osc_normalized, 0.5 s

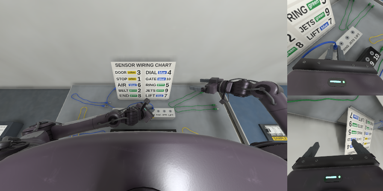R 492 -347 207, 58 55 -60, -60 79 14, 110. L 352 -55 118, 46 -54 -71, -77 -64 0, 12. Base. Head 0 60. Camera 120 -2 708, 50 0 -87, 0 -100 0

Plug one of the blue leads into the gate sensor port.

[0.000, 0.000, 0.000, 0.000, 0.000, 0.000, -1.00, -0.002, -0.006, -0.040, 0.000, 0.000, 0.000, 1.00, 0.000, 0.000, 0.000, 0.000, 0.000]
